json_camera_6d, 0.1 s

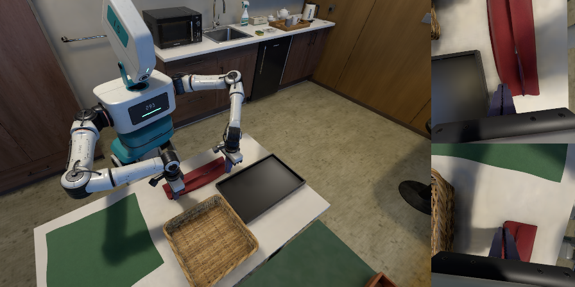R -188 247 977, -6 69 72, -55 -62 56, 6. L 64 140 1100, -6 70 71, -55 -62 56, 2. Base. Camera 1651, 3 -72 -69
{"right": {"position": [-0.188, 0.247, 0.977], "rotation": [-0.830, 0.366, -0.421, -0.555, -0.619, 0.556], "gripper": 0.006}, "left": {"position": [0.064, 0.140, 1.100], "rotation": [-0.831, 0.362, -0.423, -0.554, -0.619, 0.558], "gripper": 0.002}, "base": [0.000, 0.000, 0.000]}

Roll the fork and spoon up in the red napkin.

{"right": {"position": [-0.189, 0.241, 0.973], "rotation": [-0.830, 0.367, -0.420, -0.555, -0.613, 0.562], "gripper": 0.007}, "left": {"position": [0.063, 0.134, 1.098], "rotation": [-0.826, 0.368, -0.427, -0.561, -0.610, 0.560], "gripper": 0.000}, "base": [0.000, 0.000, 0.000]}
